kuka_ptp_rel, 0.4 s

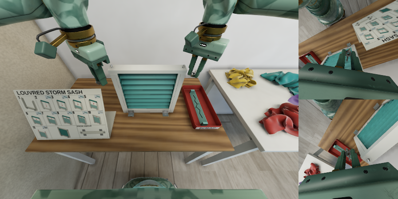R joints 128 37 -104 99 -103 111 -118, 484 -171 1096, -1 0 -100, 62 78 -1, 17. L joints 122 41 -92 110 -109 119 -8, 434 165 1102, -1 0 -100, 62 79 -1, 17. Torso joints 291. Base. Head 0 50. Camera 162 0 1321, 64 0 -77, 0 -100 0

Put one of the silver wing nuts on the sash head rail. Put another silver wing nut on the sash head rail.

R: PTP_REL {A1 -0.69, A2 -11.06, A3 -3.06, A4 -23.05, A5 0.45, A6 2.86, A7 -13.19}
R: GRIP(0.2)
L: PTP_REL {A1 1.19, A2 -9.12, A3 -5.40, A4 -23.89, A5 -1.16, A6 0.72, A7 -17.50}
L: GRIP(0.3)
